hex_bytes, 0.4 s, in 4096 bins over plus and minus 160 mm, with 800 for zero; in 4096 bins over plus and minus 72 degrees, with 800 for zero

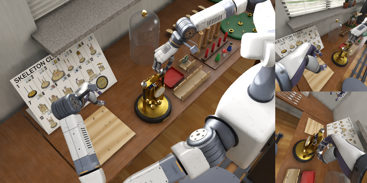R 96 1063 890, 0 100 0, -89 0 -45, 18, tips 14 31 123, 24 65 125, 7 64 125, -10 40 60, -21 40 54. L -164 958 667, 54 82 19, 34 0 -94, 21, tips 16 -22 124, 15 -72 126, 6 -43 74, -10 -40 66, -22 -39 59. Base. Camera 1322, -2 81 59, 100 2 0

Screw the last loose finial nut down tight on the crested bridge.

80B8068027FD7FFB55F6880080080080080080080080080080180B7F17F880A7E2800800800800800800C7B800800800800800800800800800800800800800800800800800800
